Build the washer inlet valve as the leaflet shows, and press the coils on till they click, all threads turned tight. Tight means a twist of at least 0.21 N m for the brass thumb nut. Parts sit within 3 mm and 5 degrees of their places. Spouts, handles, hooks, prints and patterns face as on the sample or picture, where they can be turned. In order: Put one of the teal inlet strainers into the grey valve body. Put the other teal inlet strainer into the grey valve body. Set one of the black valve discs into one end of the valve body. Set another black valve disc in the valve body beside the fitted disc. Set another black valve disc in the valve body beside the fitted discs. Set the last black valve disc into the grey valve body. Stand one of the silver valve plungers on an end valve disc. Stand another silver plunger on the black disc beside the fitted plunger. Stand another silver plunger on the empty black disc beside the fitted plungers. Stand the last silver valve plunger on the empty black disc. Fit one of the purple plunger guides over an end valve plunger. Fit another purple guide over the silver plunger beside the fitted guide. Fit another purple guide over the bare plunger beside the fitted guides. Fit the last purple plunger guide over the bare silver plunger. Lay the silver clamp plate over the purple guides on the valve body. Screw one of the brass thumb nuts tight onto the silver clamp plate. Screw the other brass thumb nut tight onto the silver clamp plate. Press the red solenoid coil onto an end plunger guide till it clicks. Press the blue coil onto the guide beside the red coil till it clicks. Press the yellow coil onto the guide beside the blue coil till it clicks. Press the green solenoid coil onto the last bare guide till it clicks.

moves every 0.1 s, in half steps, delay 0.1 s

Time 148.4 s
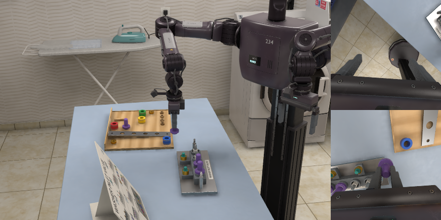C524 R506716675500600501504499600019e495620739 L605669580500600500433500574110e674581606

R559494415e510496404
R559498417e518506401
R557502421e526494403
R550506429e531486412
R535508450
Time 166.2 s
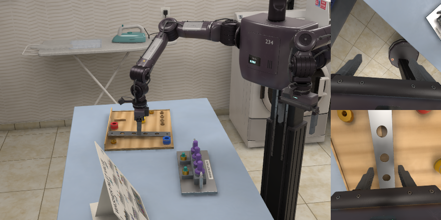C524 R461743718495600500496500600056e500630768 L605669580500600500433500574110e674581607

hold
R502506500
R502514500500502500500
R504518500
R504516500
R502508500
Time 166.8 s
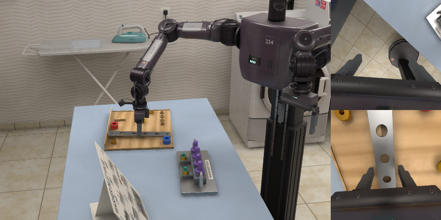C524 R461746718495600500497500600056e500631767 L605669580500600500433500574110e674581607

hold
R502498502
R502498502500500500478
hold
hold
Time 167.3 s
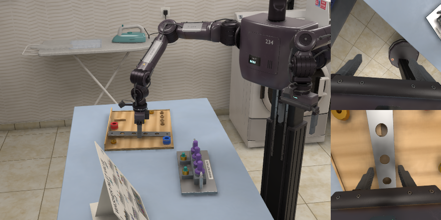C524 R461747718495600500497500600056e499632766 L605669580500600500433500574110e674581607

hold
hold
hold
R504496500
R506482498
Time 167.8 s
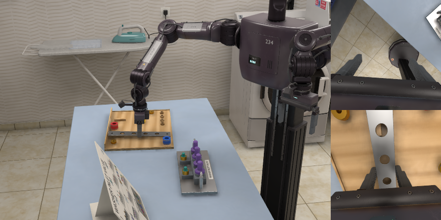C524 R461747718495600500497500600043e499632766 L605669580500600500433500574110e674581607

R508464494
R513448489500504502500
R519440481500508500500
R534438460500518500500e498480494
R550446441500530498500e491482475
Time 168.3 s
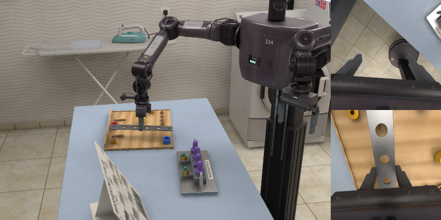C524 R466734713495600500505500600043e501628770 L605669581500600500433500574110e674581606

R554456433500536498500e486490467
R554464437500536498500e488492463
R554470441500536498500
R551474443500536498500
R550476443500536500500
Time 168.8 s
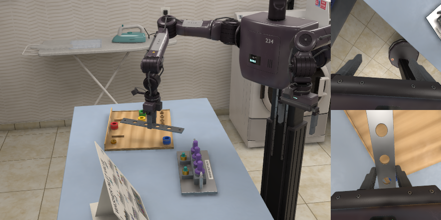C524 R479725697496600502535500594043e498625763 L605670580500600500433500574110e674580606

R549478445498538500500
R549480445498538498500
R547482445498536498500
R545484445500536498500e493494442
R547484445500536498500e496488438
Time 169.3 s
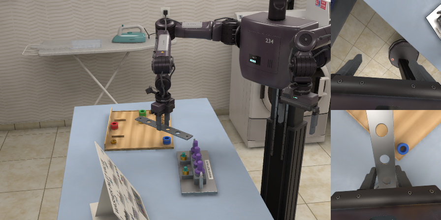C524 R493720680498600502568500573043e495625747 L605670580500600500433500574110e674581606

R547484445498536500500e500476436
R549486447498536500500e502472438
R549486445498536500500e506482432
R549490443498536498500e508490434
R550492441498536498500e512486433
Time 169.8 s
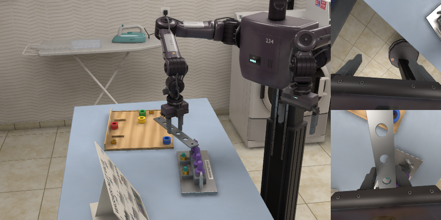C524 R506717664500600502589500545043e496620730 L605670580500600500433500574110e674581606

R550490437498536500500
R556496435498536500500
R558502433498536500500e527500419
R558510433498534500500e533496418
R554518437498530500500
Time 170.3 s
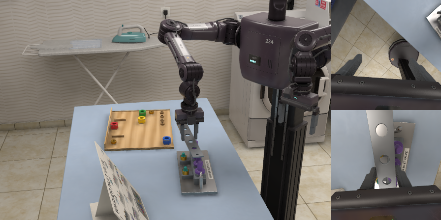C524 R521717645500600501599500512043e502619710 L605670580500600500433500574110e674581606

R539526456498518500500
R517526481
R504516498
hold
R500498504
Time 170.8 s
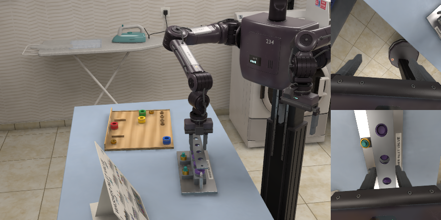C524 R527723638500600500600500504043e505623703 L605669580500600500433500574110e674581606

hold
hold
hold
hold
R498498504
